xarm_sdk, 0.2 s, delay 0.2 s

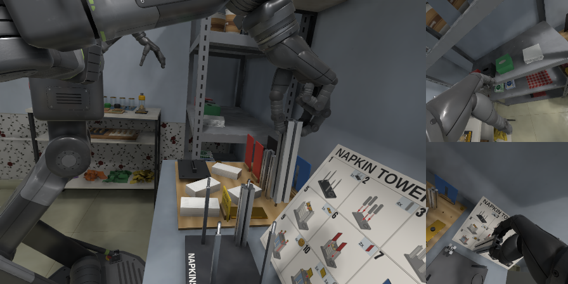R 335 -594 322, 0 0 -100, 94 -34 0, 21, tips 15 28 124, 24 63 126, 6 64 125, -10 43 56, -22 41 51. L 338 425 401, 0 0 -100, -100 0 0, 96, tips 15 12 123, 21 -106 124, 4 -106 125, -13 -107 122, -28 -104 102. Base. Camera 39 -859 399, 46 83 -30, 88 -46 9
right.set_servo_cartesian([335.1, -594.2, 322.2, -179.9, 0.2, 70.4])
right.set_gripper_position(185)
right.move_thumb(14.8, 27.9, 124.3)
right.move_index(23.6, 63.1, 125.6)
right.move_middle(6.3, 64.4, 124.5)
right.move_ring(-10.0, 43.2, 55.8)
right.move_little(-21.9, 41.4, 51.1)
left.set_servo_cartesian([338.3, 424.9, 401.0, -179.9, 0.1, -89.9])
left.set_gripper_position(850)
left.move_thumb(15.0, 12.0, 123.1)
left.move_index(21.1, -105.6, 124.2)
left.move_middle(4.0, -106.2, 125.3)
left.move_ring(-12.6, -106.9, 121.5)
left.move_little(-28.2, -104.4, 102.2)
base.move(0.0, 0.0, 0.0)

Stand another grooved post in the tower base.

right.set_servo_cartesian([281.2, -643.7, 336.6, -179.3, 0.3, 69.9])
right.set_gripper_position(56)
right.move_thumb(16.3, 42.4, 120.5)
right.move_index(22.3, 54.4, 122.8)
right.move_middle(6.0, 59.5, 122.3)
right.move_ring(-10.1, 43.5, 55.6)
right.move_little(-21.5, 41.4, 51.1)
left.set_servo_cartesian([338.1, 424.9, 400.5, -180.0, 0.1, -89.9])
base.move(-0.2, -0.2, 0.0)
